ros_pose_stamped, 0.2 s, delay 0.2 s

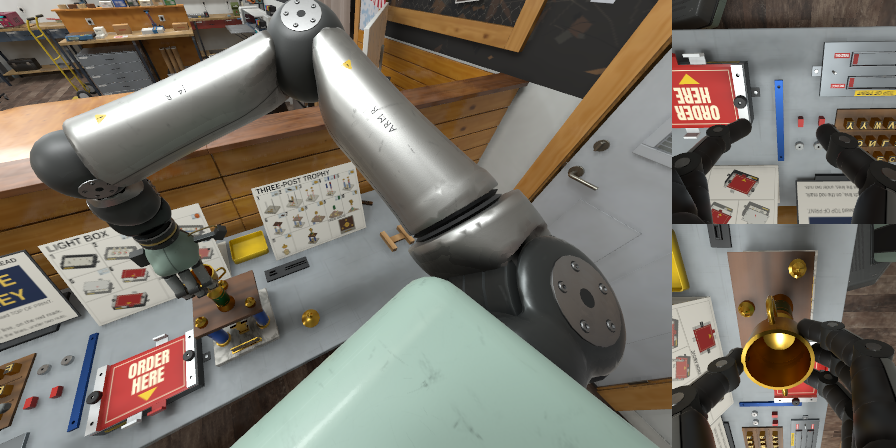R 488 33 334, -1 0 -100, -98 18 1, 51, tips 0 -39 144, 23 20 147, 0 29 146, -23 19 147. L 513 500 262, 0 0 -100, 33 94 0, 55, tips 0 37 145, 23 -102 129, 0 -36 147, -23 -103 129. Base. Camera 116 -46 785, 51 -42 -75, -63 -77 0
right_pose: {position: {x: 0.4877, y: 0.0330, z: 0.3342}, orientation: {x: 0.641, y: -0.768, z: -0.003, w: 0.004}}
right_gripper: {position: 0.0505}
right_thumb: {thumb_x: 0.0000, thumb_y: -0.0393, thumb_z: 0.1445}
right_index: {index_x: 0.0230, index_y: 0.0199, index_z: 0.1470}
right_middle: {middle_x: 0.0000, middle_y: 0.0289, middle_z: 0.1465}
right_ring: {ring_x: -0.0230, ring_y: 0.0188, ring_z: 0.1467}
left_pose: {position: {x: 0.5129, y: 0.4999, z: 0.2616}, orientation: {x: -0.169, y: -0.986, z: 0.001, w: 0.002}}
left_gripper: {position: 0.0554}
left_thumb: {thumb_x: 0.0000, thumb_y: 0.0373, thumb_z: 0.1445}
left_index: {index_x: 0.0230, index_y: -0.1021, index_z: 0.1293}
left_middle: {middle_x: 0.0000, middle_y: -0.0358, middle_z: 0.1467}
left_ring: {ring_x: -0.0230, ring_y: -0.1030, ring_z: 0.1286}
base: {forward: 0.0000, left: 0.0000, turn_left: 0.000}

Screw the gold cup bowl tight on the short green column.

right_pose: {position: {x: 0.4888, y: 0.0321, z: 0.3346}, orientation: {x: 0.547, y: -0.837, z: -0.004, w: 0.003}}
right_gripper: {position: 0.0351}
right_thumb: {thumb_x: 0.0000, thumb_y: -0.0078, thumb_z: 0.1356}
right_index: {index_x: 0.0230, index_y: 0.0014, index_z: 0.1399}
right_middle: {middle_x: 0.0000, middle_y: 0.0097, middle_z: 0.1417}
right_ring: {ring_x: -0.0230, ring_y: 0.0000, ring_z: 0.1397}
left_pose: {position: {x: 0.5128, y: 0.5000, z: 0.2617}, orientation: {x: -0.169, y: -0.986, z: 0.001, w: 0.002}}
left_gripper: {position: 0.0557}
left_thumb: {thumb_x: 0.0000, thumb_y: 0.0377, thumb_z: 0.1445}
left_index: {index_x: 0.0230, index_y: -0.1014, index_z: 0.1298}
left_middle: {middle_x: 0.0000, middle_y: -0.0363, middle_z: 0.1467}
left_ring: {ring_x: -0.0230, ring_y: -0.1024, ring_z: 0.1289}
base: {forward: 0.0001, left: -0.0001, turn_left: 0.000}
